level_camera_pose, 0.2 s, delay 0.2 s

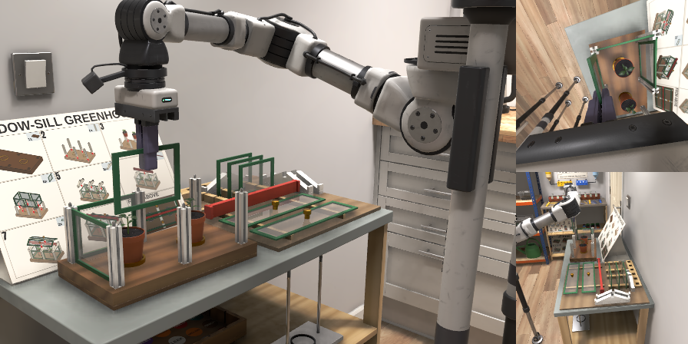R -177 219 923, 0 100 0, -71 0 71, 3. Base. Camera 446, 0 25 97, 100 -1 0
R456555481500600500429500571003 B500500500

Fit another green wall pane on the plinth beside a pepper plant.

R456557481500600500429500571000
